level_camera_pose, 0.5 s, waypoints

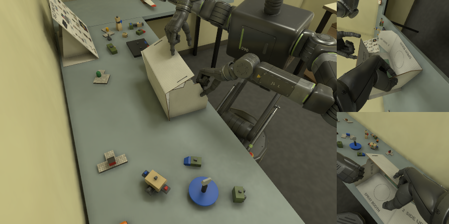R 53 490 797, 20 96 -19, -72 1 -69, 57, tips 15 -2 124, 15 96 125, 6 44 74, -10 40 66, -22 39 60. L 133 609 658, -50 84 -22, 40 0 -92, 0, tips 14 -34 123, 18 -46 123, 6 -45 63, -10 -43 56, -22 -42 51. Base. Camera 714, 0 74 67, 100 0 0
R513623449520596481428501431057t500500500i500500500m500500500r500500500l500500500 L533652414450584478540500408000t500500500i500500500m500500500r500500500l500500500 B500500500

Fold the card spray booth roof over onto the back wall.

R517624451520596481428502431057i500498501 L533654415451584478540500408000t503483494i503514493l501501501
